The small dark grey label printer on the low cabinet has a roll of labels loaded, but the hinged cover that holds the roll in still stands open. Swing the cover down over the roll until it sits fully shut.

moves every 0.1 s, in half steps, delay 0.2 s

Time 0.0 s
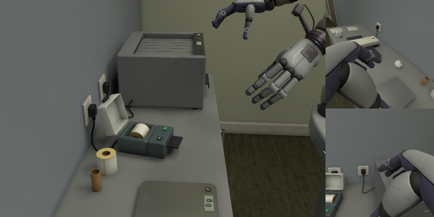C527 R561575556450579464420474553105t516488636i528615637m505616638r482616634 L557581437438574526540501592105t517512636i528385637m506384638r482384634

hold
Lt508496501i500496499m500499500
Lt540471501i501489495m500488499r500496499
Lt563438485i503473485m500473494r498484494
Lt553412463i504466476m500458482r497470485
Lt509407449i504470475m500462477r497471483
Lt483436462m500479485r498479485
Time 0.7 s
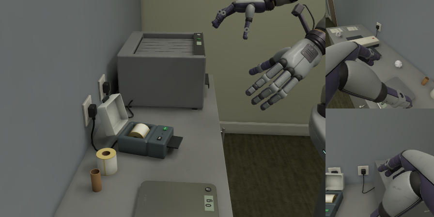C527 R561575556450579464420474554105t516488636i528615637m505616638r482616634 L557581437438574526540501592096t559484636i530371631m506371636r482378632

Lt478468481i500497496m500490490r499488489
Lt488490495i499505505m500496496r499492492
Lt496498500i498519514m500508507r500499500
Lt502503502i496538518m500532519r502518513
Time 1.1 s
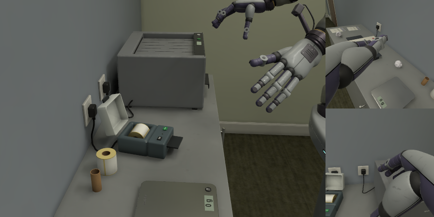C527 R561575556450579464420474553105t516488636i528615637m505616638r482616634 L557581437438574526540501592036t569391585i533343608m506334615r478346613

Lt501503503i495547511m500548519r504542520
Lt503503502i497534504m500545510r505550513
Lt505504502m500529503r504540503
Li499508499m500515500
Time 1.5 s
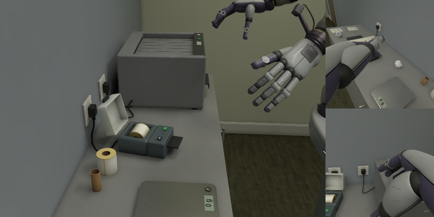C527 R561575556450579464420474553105t516488636i528615637m506616638r482616634 L557581437438574526540501592001t566391586i529382627m506363632r480364624

Lm500509499
hold
L489504509496504502500m500503499
L469512523492508503500
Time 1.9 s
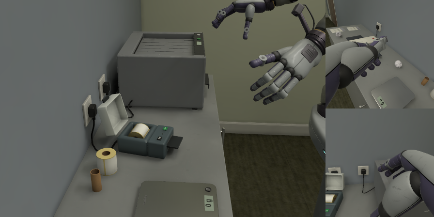C527 R561575556450579464420474553105t516488636i528615637m505616638r482616634 L557581437438574526540501592000t571394588i527401626m506394634r484403627

L447522543485514507500
L432526557481520508500
L423530568479524510500
L420532570477524512500
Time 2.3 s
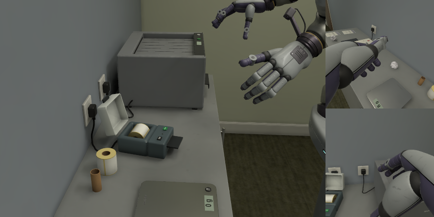C527 R561575556450579464420474554105t516488636i528615637m505616638r482616634 L551584442438574525545507589000t571395588i527402626m506397633r484404627

L418532572477524512500
L420530572477524512500
L420528574477524512500
L420528572477524512500
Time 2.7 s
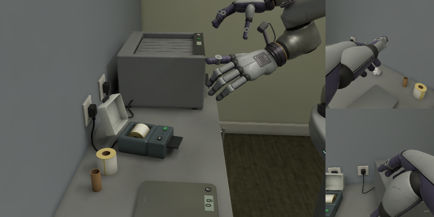C527 R561575556450579464420474554105t516488636i528615637m505616638r482616634 L534590456437574524559525577000t571395588i527402626m506397633r484404627

L418530572479524512500
L420530572479524512500
L420530572477524512500
L418530572477526512500
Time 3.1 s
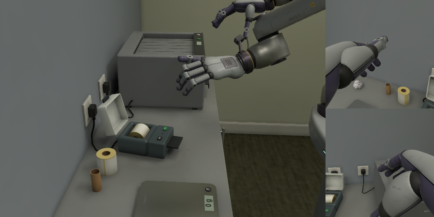C527 R561575556450579464420473554105t516488636i528615637m506616638r482616634 L516597472436574523569542559000t571395588i527402626m506397633r484404627

L416532570477526512500
L417532566477524512500
L417532564477524512500
L415532564477526512500
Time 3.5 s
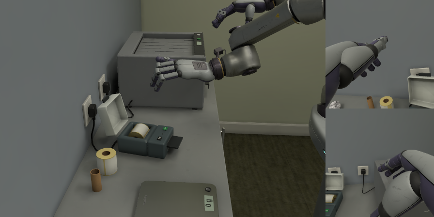C527 R561575556450579464420473554105t516488636i528615637m506616638r482616634 L499604488435573522575556536000t571395588i527402626m505397633r484404627

L413534559477526512500
L414536555476526514500
L412538553474526513500
L412538549476526514500
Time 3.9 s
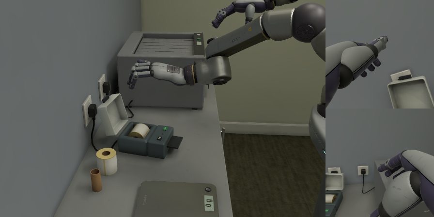C527 R561575556450579464420473554105t516488636i528615637m505616638r482616634 L481611502434572522575565511000t571395588i527402626m505397633r484404627

L422534538479522512500
L441526524485516509500
L464512514491510507500
L483504504
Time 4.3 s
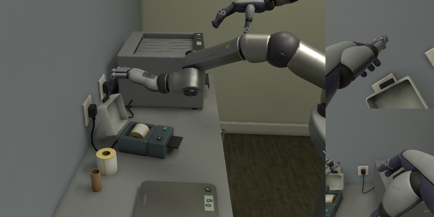C527 R561575556450579464420473554105t516488636i528615637m505616638r482616634 L462620512432571521569571485000t571395588i527402626m505397633r484404627

L494498499500502502500
hold
hold
L498500502
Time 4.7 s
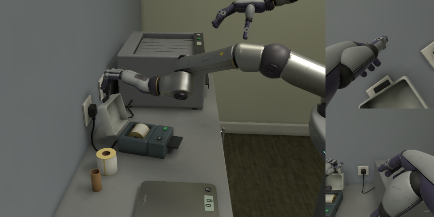C527 R561575556450579464420474554105t516488636i528615637m505616638r482616634 L458621514432570522566572479000t571395588i527402626m505397633r484404627

L483512504
L469526509
L465538508
L473542509
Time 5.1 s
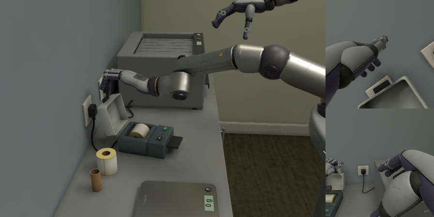C527 R561575556450579464420474554105t516488636i528615637m505616638r482616634 L456622515432570522566572479000t571395588i527402626m505397633r484404627

L488546503500498500500
L504540498
L522528496500500498500
L537514494
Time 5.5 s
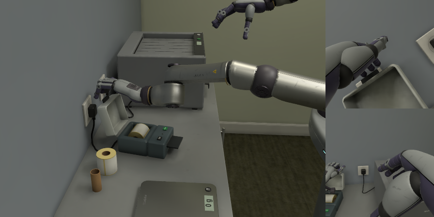C527 R561575556450579464420474554105t516488636i528615637m506616638r482616634 L451632516432570521567571479000t571395588i527402626m506397633r484404627

L545498489500500498500
L552496485498500496500
L558486482498500496500r500502500
L564484480498500496500
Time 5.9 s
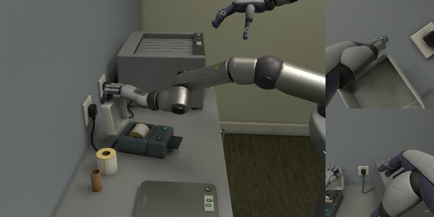C527 R561575556450579464420474553105t516488636i528615637m506616638r482616634 L458635514433571521567571479000t571395588i527402626m506397633r484402627

L573490477498500496500
L575500478498500496500
L573512477499500494500
L571522479499500494500
